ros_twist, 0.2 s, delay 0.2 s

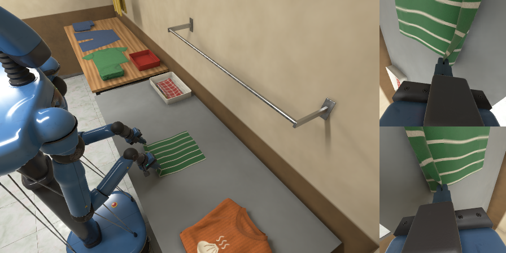R 416 -119 73, 56 0 -83, 83 0 56, 3. L 416 106 73, 56 0 -83, -83 0 -56, 2. Base. Camera 208 -874 1133, 35 62 -70, 87 -50 -1

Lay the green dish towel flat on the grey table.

right_twist: {linear: {x: -0.098, y: -0.001, z: -0.067}, angular: {x: -0.03, y: 0.08, z: 0.00}}
right_gripper: {position: 0.000}
left_twist: {linear: {x: -0.091, y: 0.001, z: -0.070}, angular: {x: -0.02, y: 0.09, z: 0.00}}
left_gripper: {position: 0.000}
cmd_vel: {linear: {x: 0.000, y: 0.000}, angular: {z: 0.00}}
